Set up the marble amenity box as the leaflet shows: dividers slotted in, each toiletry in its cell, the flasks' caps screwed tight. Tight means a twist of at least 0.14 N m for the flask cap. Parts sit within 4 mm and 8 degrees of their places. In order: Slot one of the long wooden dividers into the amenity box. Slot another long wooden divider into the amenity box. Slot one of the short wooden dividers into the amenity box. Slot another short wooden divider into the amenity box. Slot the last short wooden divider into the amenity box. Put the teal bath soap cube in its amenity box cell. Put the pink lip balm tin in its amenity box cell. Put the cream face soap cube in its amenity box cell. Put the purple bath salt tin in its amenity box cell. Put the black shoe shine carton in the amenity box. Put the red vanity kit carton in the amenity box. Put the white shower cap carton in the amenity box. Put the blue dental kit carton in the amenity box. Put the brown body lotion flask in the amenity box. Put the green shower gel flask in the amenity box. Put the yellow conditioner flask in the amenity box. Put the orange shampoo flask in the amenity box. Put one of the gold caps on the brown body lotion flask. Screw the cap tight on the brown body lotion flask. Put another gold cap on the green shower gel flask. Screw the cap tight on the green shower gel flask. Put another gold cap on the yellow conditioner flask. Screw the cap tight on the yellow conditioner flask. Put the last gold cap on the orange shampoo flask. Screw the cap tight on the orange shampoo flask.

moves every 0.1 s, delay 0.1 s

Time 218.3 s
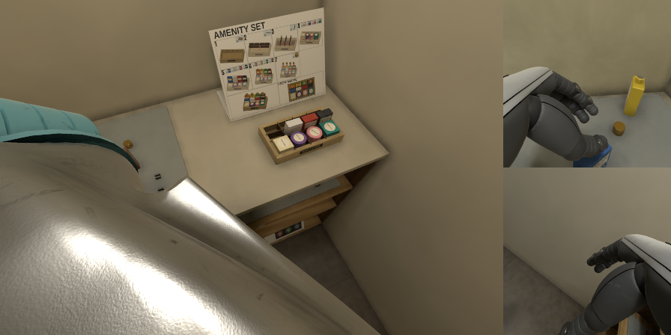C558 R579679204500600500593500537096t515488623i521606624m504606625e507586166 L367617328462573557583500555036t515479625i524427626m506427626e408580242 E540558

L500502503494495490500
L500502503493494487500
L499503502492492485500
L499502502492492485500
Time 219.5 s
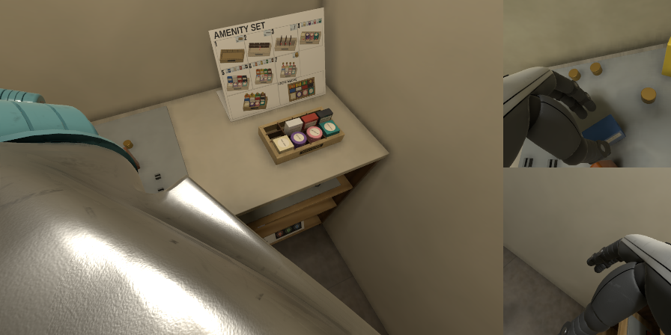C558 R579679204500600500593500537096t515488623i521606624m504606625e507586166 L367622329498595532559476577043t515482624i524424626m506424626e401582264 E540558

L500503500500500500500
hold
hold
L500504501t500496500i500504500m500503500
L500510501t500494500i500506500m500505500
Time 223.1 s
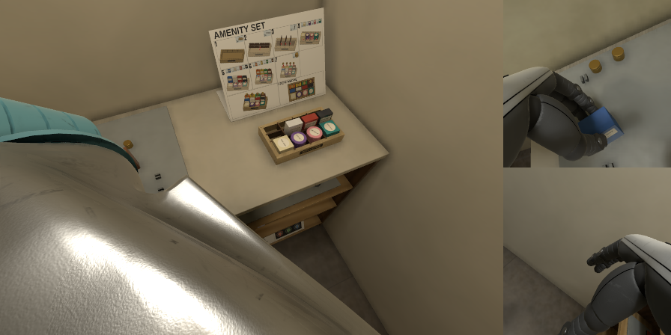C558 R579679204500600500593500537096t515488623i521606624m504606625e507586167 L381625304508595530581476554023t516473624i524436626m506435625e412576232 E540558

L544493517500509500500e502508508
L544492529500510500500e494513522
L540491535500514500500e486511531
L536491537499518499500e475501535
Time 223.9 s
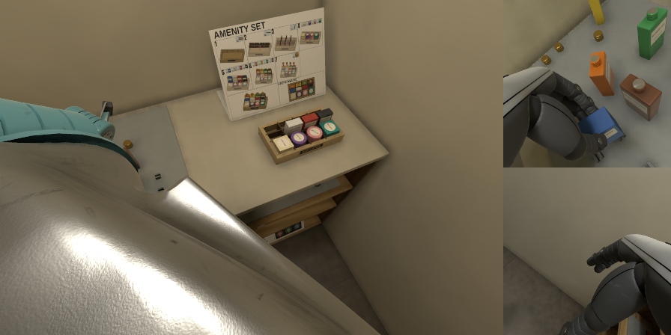C558 R579679204500600500593500537096t515488623i521606624m504606625e507586166 L413619330519595524596477514023t516473624i524436626m506435625e402581255 E540558

L532492537500520499500e493504544
L532492537500520499500e495502545
L532491537500520500500e496499546
L532492537500520500500e499498545
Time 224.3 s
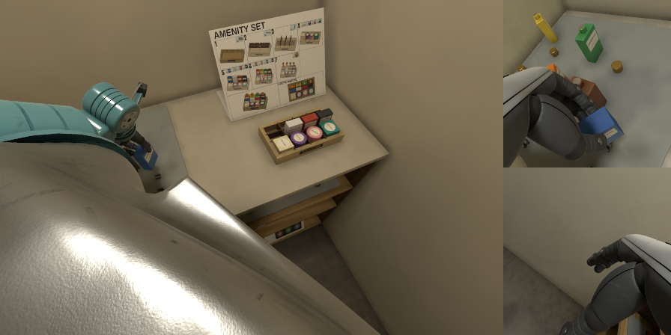C558 R579679204500600500593500537096t515488623i521606624m504606625e507586166 L427615345525595517596477486023t516473624i524436626m506435625e400581275 E540558

L532491537501520499500e501496544
L532491537501519499500e503494543
L532492536500519500500e505492543
L532492537500520500500e507490542
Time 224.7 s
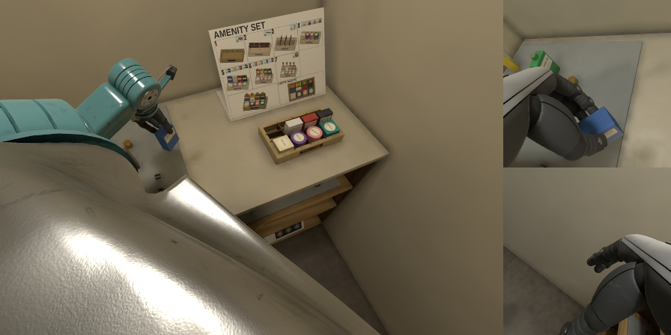C558 R579679204500600500593500537096t515488623i521606624m504606625e507586166 L440612360529595509589477460023t516473624i524436626m506435625e401579293 E540558

L532492537500520500500e508489540
L532491537501520499500e510487538
L532491537501520499500
L533491537501520499500
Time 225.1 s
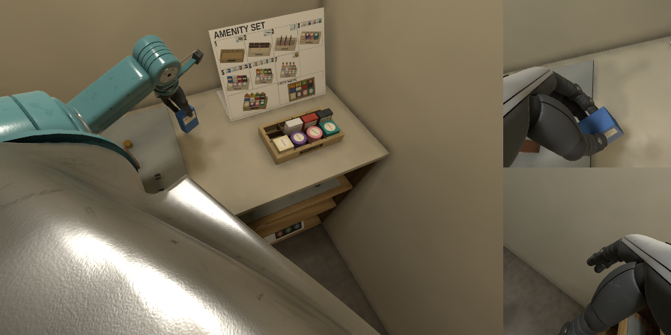C558 R579679204500600500593500537096t515488623i521606624m504606625e507586166 L453608375530595501574477436023t516473624i524436626m506435625e405574310 E540558

L533492537500520499500
L534492537500520499500
L538492536501519499500
L542493535501517499500
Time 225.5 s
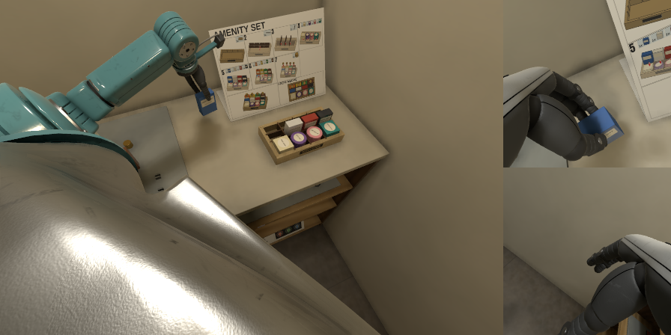C558 R579679204500600500593500537096t515488623i521606624m504606625e507586166 L467605390529595492553477418023t516473624i524436626m506435625e414569324 E540558

L547496530501513499500
L552498523501508500500
L556503509501504500500
L556507495501502499500
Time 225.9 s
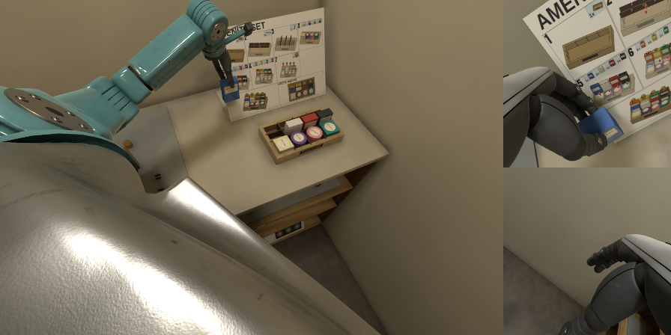C558 R579679204500600500593500537096t515488623i521606624m504606625e507586166 L487604400528595488542477412023t516473624i524436626m506435625e433571334 E540558

L551512480
L545514469500501500500
L541516462500501500500
L539517460
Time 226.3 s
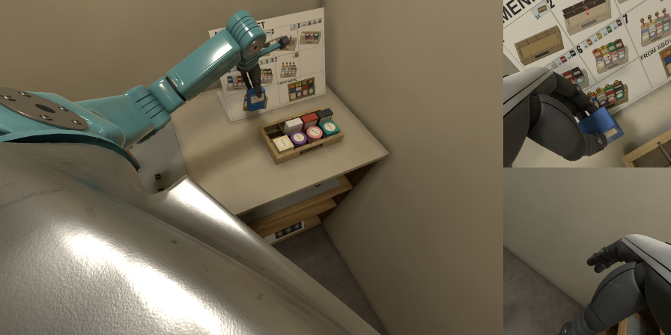C558 R579679204500600500593500537096t515488623i521606624m504606625e507586166 L507610389528595488540478411023t516473624i524436626m506435625e445578332 E540558

L535520463500501499500e516515489
L530521468
L519520479500501500500
L510516489
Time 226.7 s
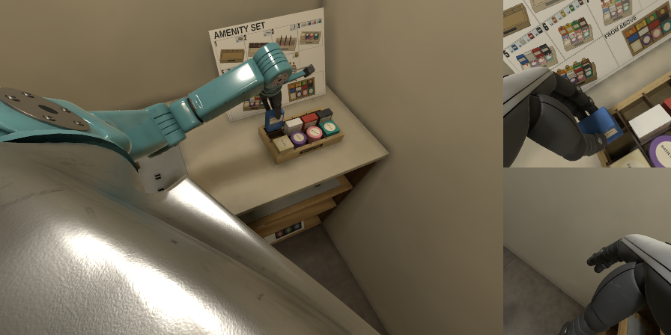C558 R579679204500600500593500537096t515488623i521606624m504606625e507586166 L519618376528595488539478411023t516473624i524436626m506435625e451583328 E540558

L503509496
hold
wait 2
L500501500
L501503500
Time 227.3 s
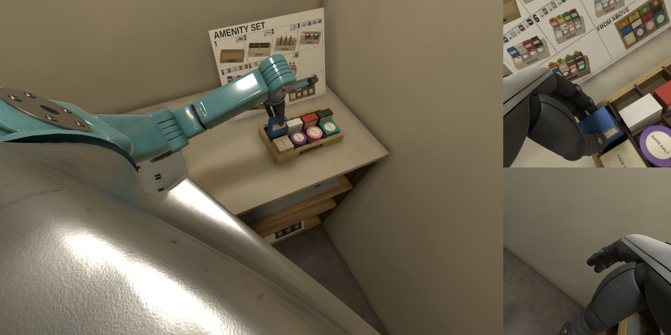C558 R579679204500600500593500537096t515488623i521606624m504606625e507586166 L520620375528595488539478411023t516473624i524436626m506435625e451584327 E540558

L502505499500500501500
L502505499
L502505499
L501506500
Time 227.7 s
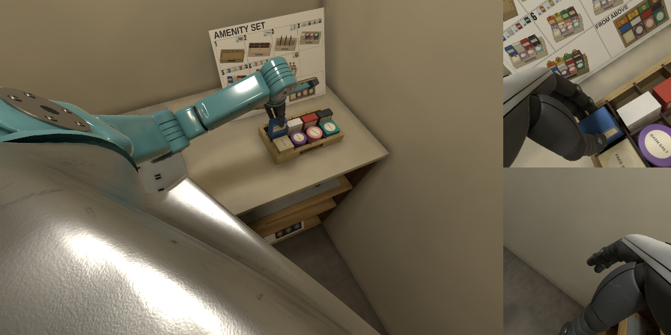C558 R579679204500600500593500537096t515488623i521606624m504606625e507586166 L521622375527596488539478411023t516473624i524436626m506435625e452585326 E540558

L500506500
L500506500
L500505500
L500505500
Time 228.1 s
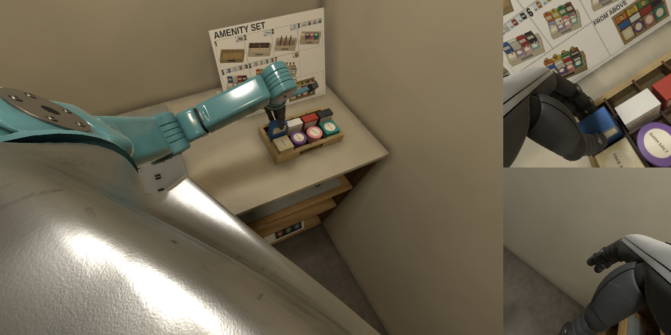C558 R579679204500600500593500537096t515488623i521606624m504606625e507586166 L521625375527596488539478411023t516473624i524436626m506435625e452585326 E540558

L500506500
L500506500
L500506500
L500506500
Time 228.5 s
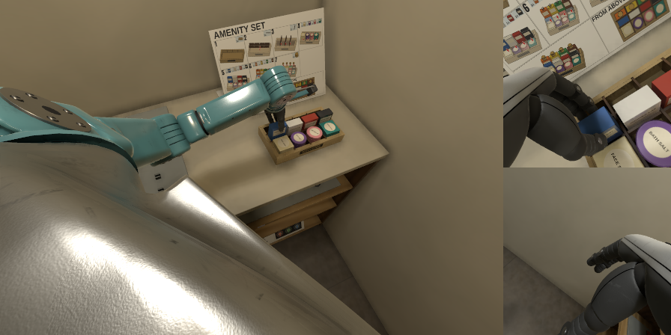C558 R579679204500600500593500537096t515488623i521606624m504606625e507586166 L521627375527596488539478411023t516473624i524436626m506435625e452586325 E540558

L500506500
L500506500
L500505500
L500505500
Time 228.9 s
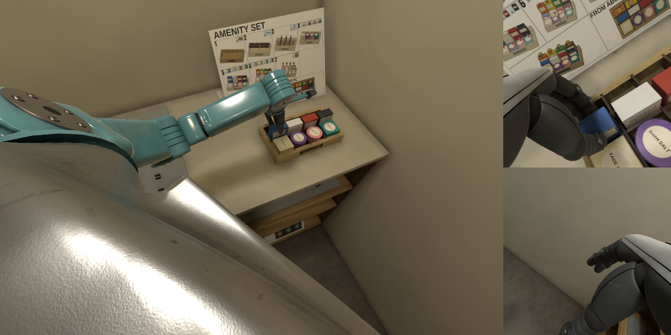C558 R579679204500600500593500537096t515488623i521606624m504606625e507586166 L521630375527596488539478411023t516473624i524436626m506435625e453587324 E540558

hold
hold
L500501500
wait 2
L500500500500500501500t501491498i499505499m500504499
Lt499500500i500501500m500501500
